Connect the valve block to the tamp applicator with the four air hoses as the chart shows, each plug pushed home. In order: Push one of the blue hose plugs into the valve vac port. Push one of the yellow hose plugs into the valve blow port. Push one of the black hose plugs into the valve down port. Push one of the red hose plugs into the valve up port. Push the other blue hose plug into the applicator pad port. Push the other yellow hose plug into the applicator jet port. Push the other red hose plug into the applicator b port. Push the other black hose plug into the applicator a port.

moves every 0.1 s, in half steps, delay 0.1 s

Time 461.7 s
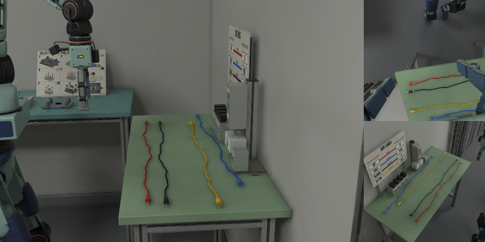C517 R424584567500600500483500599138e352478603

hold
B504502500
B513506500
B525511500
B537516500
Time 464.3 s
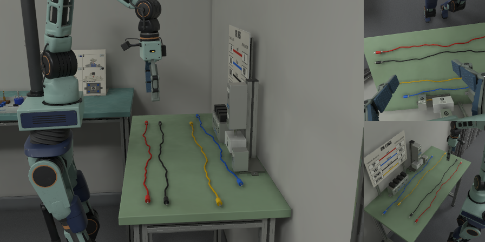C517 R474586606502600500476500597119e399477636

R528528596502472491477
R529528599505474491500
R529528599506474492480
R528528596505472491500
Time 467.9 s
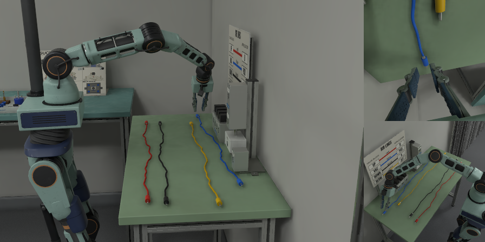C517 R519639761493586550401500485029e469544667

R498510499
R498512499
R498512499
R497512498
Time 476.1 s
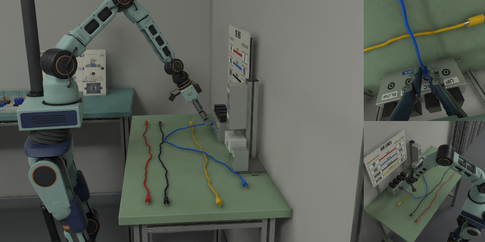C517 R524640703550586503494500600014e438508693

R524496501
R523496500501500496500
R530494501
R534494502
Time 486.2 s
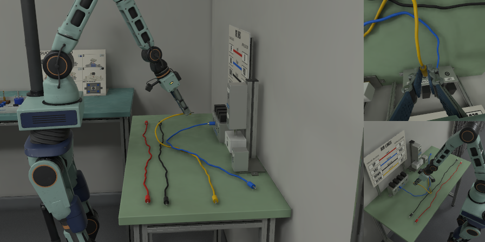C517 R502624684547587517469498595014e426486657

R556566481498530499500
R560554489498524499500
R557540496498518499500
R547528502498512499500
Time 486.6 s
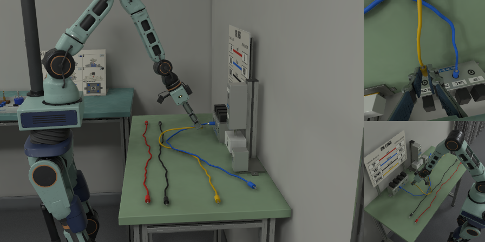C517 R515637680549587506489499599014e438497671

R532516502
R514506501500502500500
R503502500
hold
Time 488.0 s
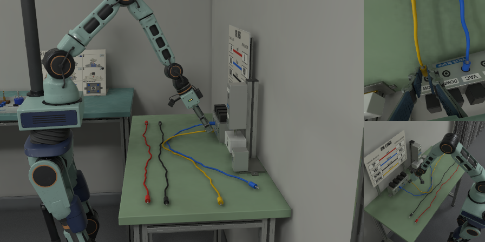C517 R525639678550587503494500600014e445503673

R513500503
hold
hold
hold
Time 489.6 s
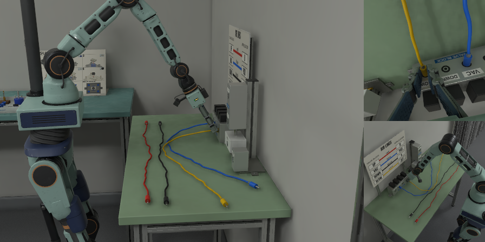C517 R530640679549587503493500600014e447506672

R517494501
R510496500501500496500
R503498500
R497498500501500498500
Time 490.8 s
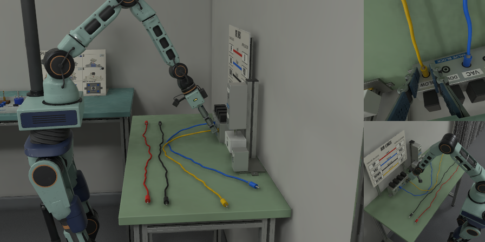C517 R529640679550587503493500600027e446505672

R484478500500494500500
R470460502500488500500
R455446508500480500500
R445448521500472500500
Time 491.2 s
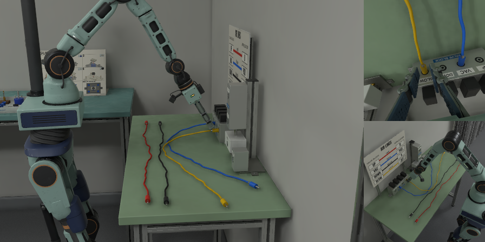C517 R525633679550586506487500599027e443500669

R445464533500466500500
R451482543499462502500
R454488548500462503500
R453490550502464501500
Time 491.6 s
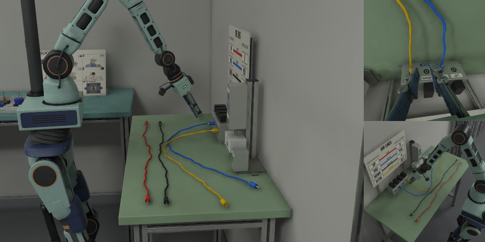C517 R513626687547587518462501593027e435492659

R454492548502462501500
R454494548500462500500
R454496545502464501500
R452500548502462501500
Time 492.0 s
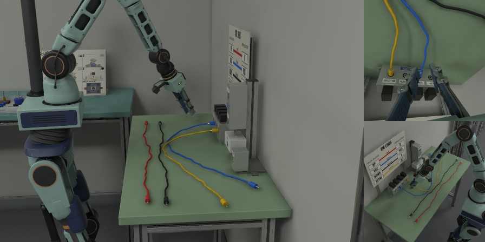C517 R503624697540587530438501579027e434490650

R453502547502462501500
R454506548500462503500
R454508548499464502500
R454512548500464500500
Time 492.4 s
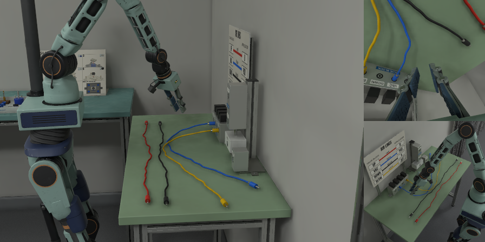C517 R493624707529587540419501558027e436492642

R454514548502464501500
R454516545502462501500
R454516545502462501500
R454518548502462501500
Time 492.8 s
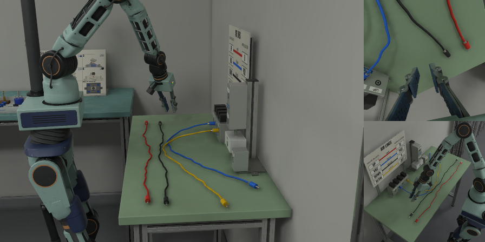C517 R483627718517587547406501534027e441497638

R456520546500464500500
R460528547500464500500
R466540550500466500500
R476546543500472503500
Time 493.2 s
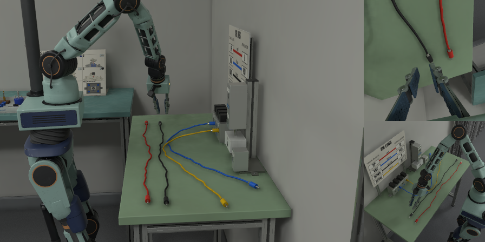C517 R474633728504587550400501507027e450505637

R488542531500480503500
R496528518500488500500
R499512507
R499502502
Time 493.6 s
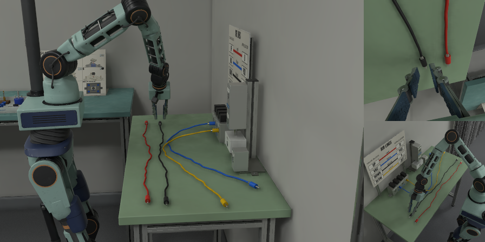C517 R471640734497587549400500494027e458516640

hold
hold
R498514499
R500526497503498500500
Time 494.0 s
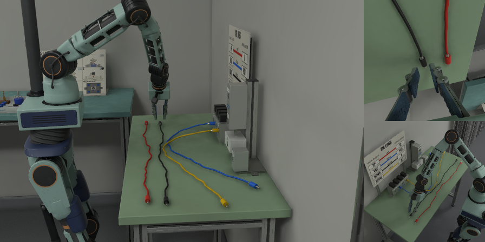C517 R471641734497587549400500494027e458516640

R500530497
R500526497
R498522499
R501518498
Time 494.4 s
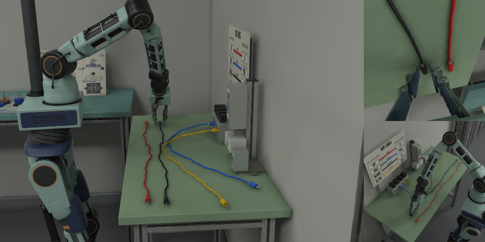C517 R471647733497586551400500493027e461520641

R501510498
R501506498500500500490
R501506498497500500490
R501506498497500500490
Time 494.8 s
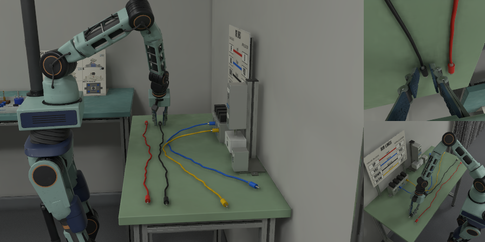C517 R471648733496586551400500493026e461521642

R501506498500500500490
R501506498500500500491
R501504498500500500492
R501504498500500500492
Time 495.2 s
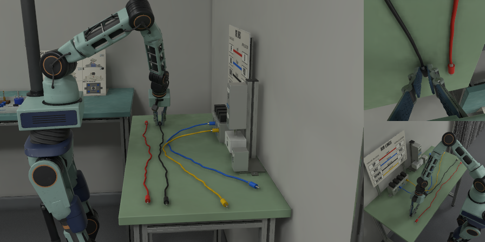C517 R471648733496586550400500493015e461521642

R501504498500500500493
hold
hold
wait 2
R501488498498504499500
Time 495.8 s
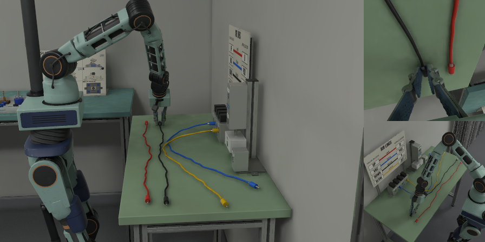C517 R471648733496586551400500493014e461521642

R501468498498510499500
R504440495500518500500
R509420489500526500500
R514418483500530500500
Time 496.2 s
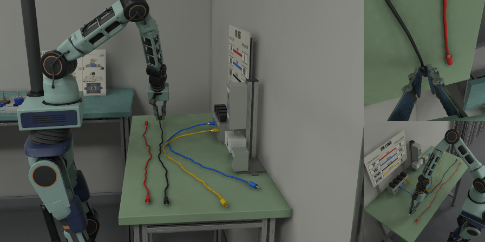C517 R472639732502586550400501503014e456513643

R518420481502534501500
R519422479500534503500
R521422476499534502500
R521430473500536500500
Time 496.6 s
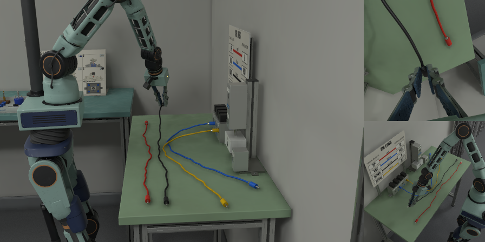C517 R476621728514587548404500528014e441497641

R524436470500536500500
R523444465500534500500
R526452457500534500500
R531466448500536500500
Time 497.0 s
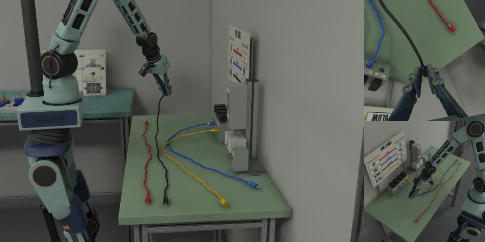C517 R481608720526586543415500553014e425486642

R534480440500536500500
R537500440500534500500
R540516440500536500500
R541530448500536500500
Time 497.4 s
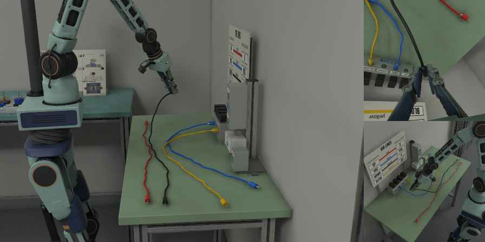C517 R488605708536586535432499573014e416481644

R538538459498534499500
R533544468498532499500
R531546474498530499500
R531550476498530499500
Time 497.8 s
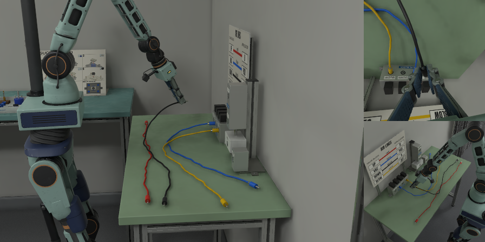C517 R496615699543587525452499588014e419482655

R536560477498532499500
R540566478498534499500
R546568480498536499500
R551564484498532499500
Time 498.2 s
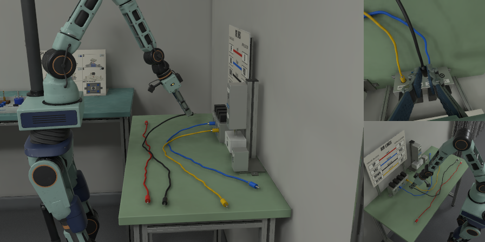C517 R504628694548587513475499597014e426489672

R556554491498524499500
R555540498498518499500
R546528500500512500500
R532516502500506500500
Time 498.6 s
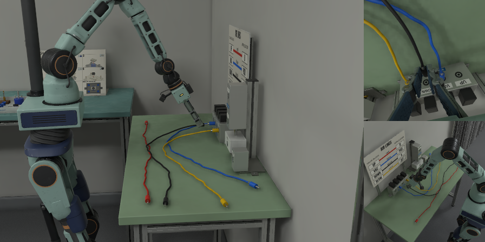C517 R516638692550587504492500600014e435501685

hold
hold
R499500502
hold
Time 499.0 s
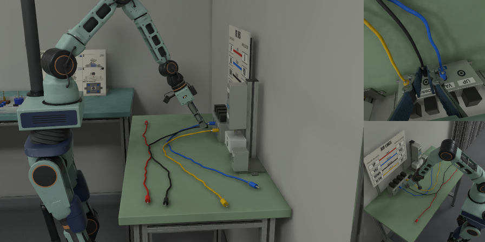C517 R519639693550587503494500600014e438504686

hold
R508500493
R517500488
R519500489500498500500
R518500494
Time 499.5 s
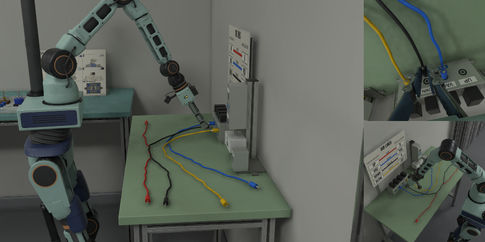C517 R521640691550587503494500600014e439504685

R516500500
R514500501498500499500
R514498501
R514498501
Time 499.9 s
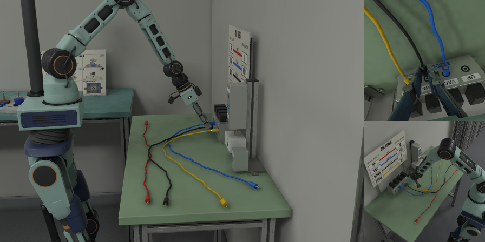C517 R524640691550587503493500600014e441505684

R509500502501500498500
R504500501
hold
hold
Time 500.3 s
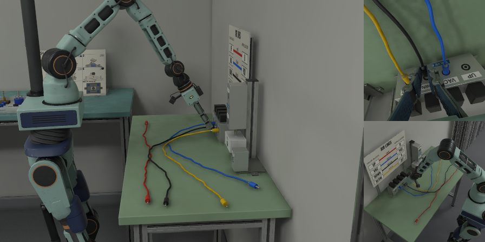C517 R525640691550586503493500600014e442506684

R512498502
R517496501
R524496501500500497500
R524496501501500496500
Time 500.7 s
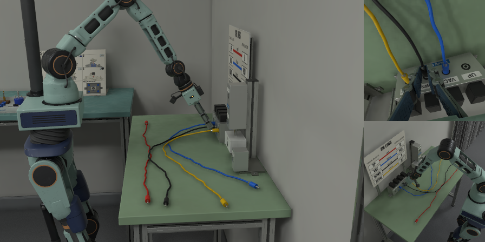C517 R526639691550587503493500600014e442506683

R527496501
R532494502
R532494502
hold
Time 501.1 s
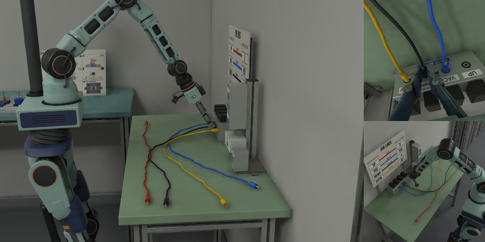C517 R528639691549587503493500600014e444507682

hold
R517496501
R509498502
R502498501501500496500
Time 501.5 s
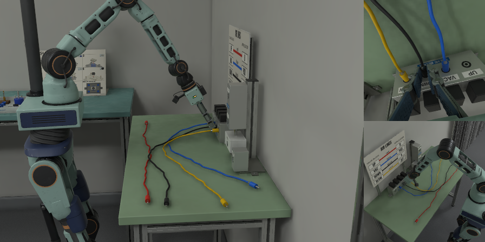C517 R528640691549587503493500600014e444507682

R496500499500500500500
R496500499
hold
hold
R494500501500500500513
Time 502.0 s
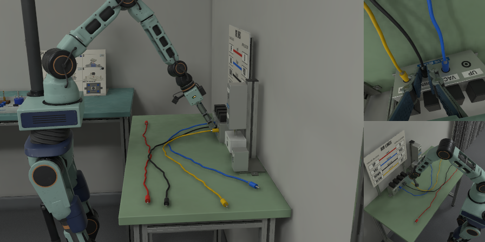C517 R528640691550586503493500600014e443507683

hold
hold
hold
R496492499
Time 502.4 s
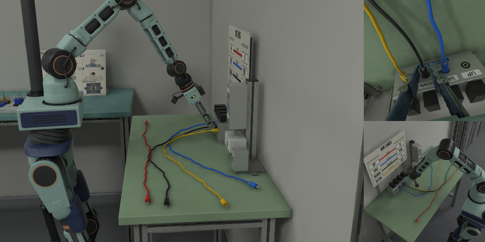C517 R528639691550586503493500600028e443506683

R484478498500496500500
R469460501500488500500
R452446506500478500500
R441450517500470500500
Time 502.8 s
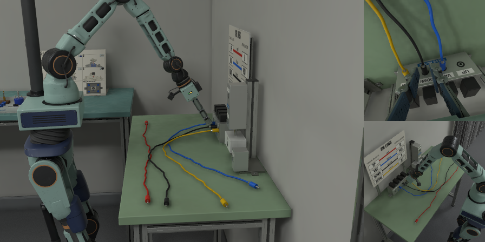C517 R523633691550586507487500599027e439502680

R438466527499466502500
R439482536499464502500
R439488538500462503500
R440490537500462503500
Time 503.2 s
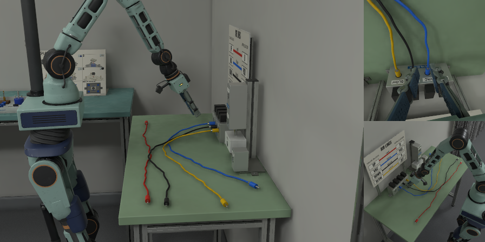C517 R509626698547586518462501593028e432492670

R440490537500462500500
R438494540500462500500
R436498539500462503500
R440498537500462503500
